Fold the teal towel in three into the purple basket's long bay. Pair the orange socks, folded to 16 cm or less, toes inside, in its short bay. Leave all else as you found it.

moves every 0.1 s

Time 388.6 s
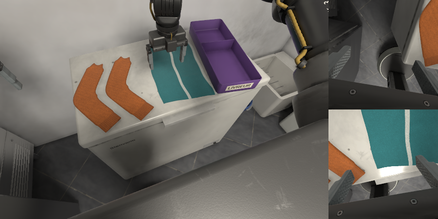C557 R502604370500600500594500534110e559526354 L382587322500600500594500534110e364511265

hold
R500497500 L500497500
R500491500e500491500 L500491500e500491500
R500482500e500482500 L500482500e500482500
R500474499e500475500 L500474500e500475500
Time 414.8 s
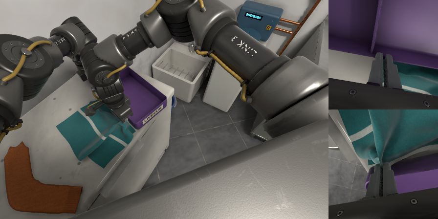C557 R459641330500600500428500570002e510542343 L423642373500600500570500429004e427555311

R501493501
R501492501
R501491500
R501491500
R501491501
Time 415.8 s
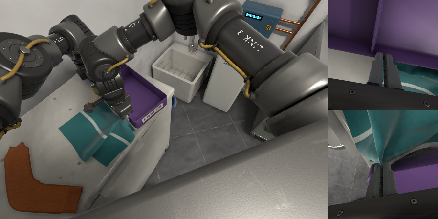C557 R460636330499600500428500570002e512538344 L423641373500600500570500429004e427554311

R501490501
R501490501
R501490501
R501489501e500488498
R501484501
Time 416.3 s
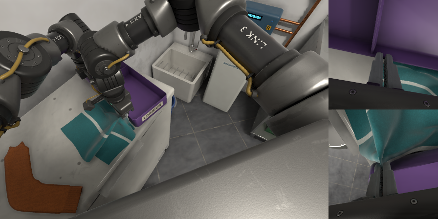C557 R461633330499600500428499570002e513536344 L423639374500600501570500429004e427553311

R500484501
R500485502
R500487502
R499497501 L499502501500500500500
hold
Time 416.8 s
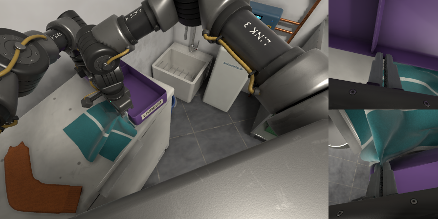C557 R460630330499600500428499570002e514533344 L423638374500600501570500429004e426552311

hold
hold
hold
hold
hold
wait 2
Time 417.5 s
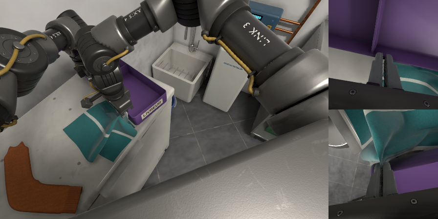C557 R461630330499600500428500570002e514533343 L423638374500600501570500429005e426551311

R503501503 L504506503501500499500
R506504506 L507507506502500499500
R507505507 L510509508503500498500
R507509507 L510509508503500498500
R506510506 L509509506503500498500
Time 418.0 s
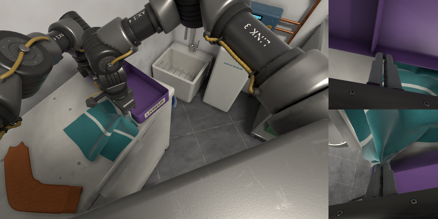C557 R463633332500600500428500570002e516535345 L425639376503600504570501429005e428553311

R504510505 L507509505503500499500
R502509503 L504508503503500499500
R501511501 L502508501
R501511500 L501507500502500499500
R501510500 L501506500502500499500
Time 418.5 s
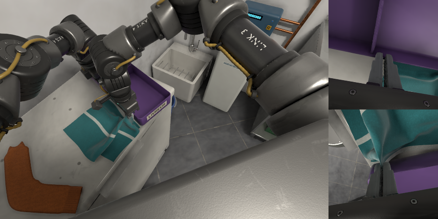C557 R464638334500600500428500570002e516539346 L428641378504600507570502429005e426554311

R500506500 L501504500
R500503500
hold
hold
hold
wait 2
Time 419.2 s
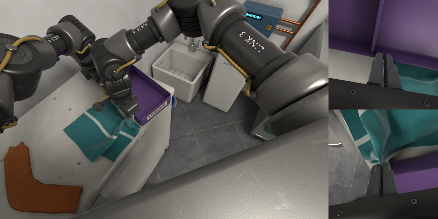C557 R464641334500600500428500570002e516540346 L428642378505599509571503429004e424554311

L497493494499500500526
L494485485498500500500
L486484470497499501500
L481492456496498502500
L478500448495497503500
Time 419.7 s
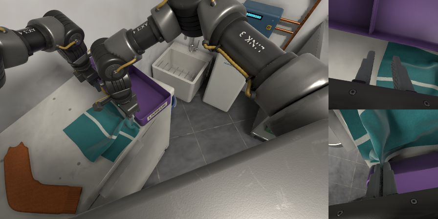C557 R464641333500600500428500570002e516540345 L425638369504600506571501430030e408546307

L478506448495497503500e451490481
L479515450496498502500
L480522452497498501500
L482527455498498500500
L483529458499498500500
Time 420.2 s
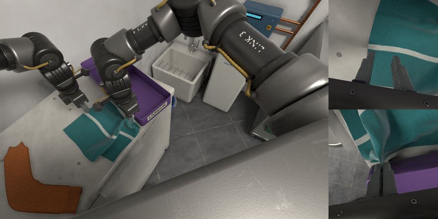C557 R465641334500600500428500570002e516540345 L414645343500600500574500433030e386546297

L485526465499498500500
L489521473
L495511486500499499500
hold
hold
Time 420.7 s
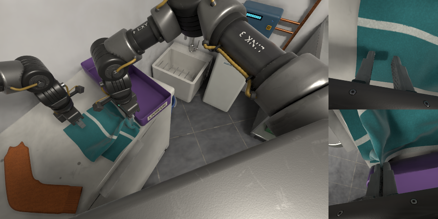C557 R465641334500600500428500570002e516540345 L409653332501600500576499435030e378552290

L500500500
hold
R498500501 L500504500500500501500
R494502504 L500510500
R490505507 L497513503
R488508509 L491510508
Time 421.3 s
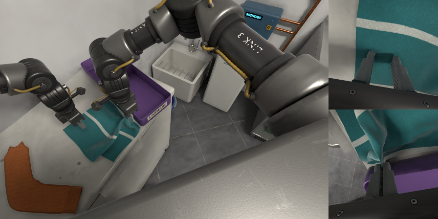C557 R462641335500600500428500570002e514541345 L409656333500600500576500435030e379554291

R488512509 L486505512e504499503
R489513509 L483502513e504497504
R489512508 L483501514e504499503
R489510508 L483501515
R490511507 L482501515
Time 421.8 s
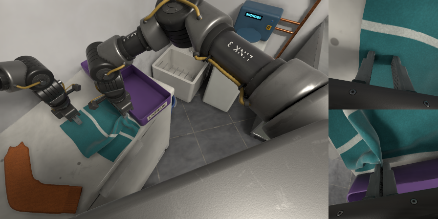C557 R457646339500600500428500570002e509546342 L402658338500600500576500435030e381554293

R492512506 L482501514
R493512506 L483501514
R495512505 L483501515
R495512504 L484501515
R496511505 L484501514
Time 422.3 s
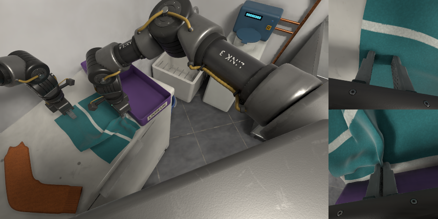C557 R454652342500600500428500570002e506551340 L394658346500600500576500435030e384555295

R496508503 L488501510
hold
R499501500 L498501501
hold
hold
hold
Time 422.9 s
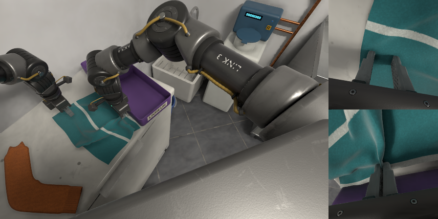C557 R453655343500600500428500570002e505553339 L390658349500600500576500435030e386556296

L491501507500500500514
L485498513
L491486508e502498502
L504474496e487484495
L517473481500498501500
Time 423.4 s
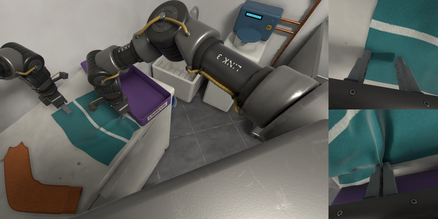C557 R453655342500600500428500570002e505553338 L387653351500600500576500435044e386555295

L526482471
L531491465500497500500
L532495465
L532497465499497499500
L532498464499497500500e491497493
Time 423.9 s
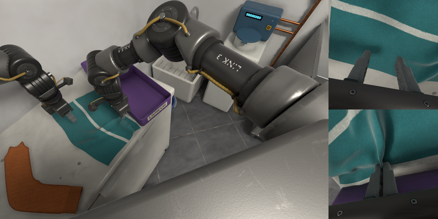C557 R453655343500600500428500570002e505553339 L401648336499600500578501438044e375550288

L532497464499497500500
Re499500500 L533497464499497500500e497495497
L532497465499497499500e499496500
L530498466499497499500
L526497471
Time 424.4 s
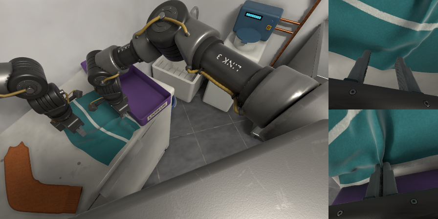C557 R453655343500600500428500570002e505553339 L416646319499600500582500442044e374548287

L521498477500498500500
L512499486
L505500494
hold
hold
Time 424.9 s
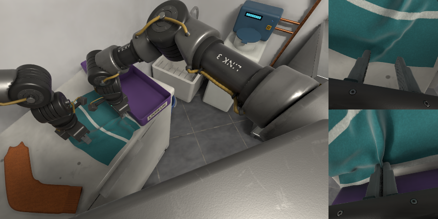C557 R453655343500600500428500570002e505553339 L422646312499600500583501444044e374549288

L499509495499498500504
L499518491500497499500
L498525489500497499500
L498525492500497500500
L499522496
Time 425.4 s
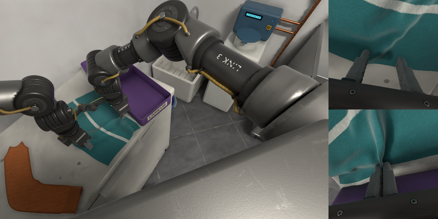C557 R453655343500600500428500570002e505553339 L421653310500600499584500446048e373556286

L501516499500499500500
L501508500
hold
hold
hold
L500502499500500500496
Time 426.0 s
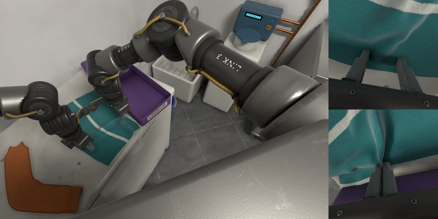C557 R453655343500600500428500570002e505553339 L421658309500600500585500448048e374559286

hold
hold
L499502500500500500496
hold
L499502500500500500496
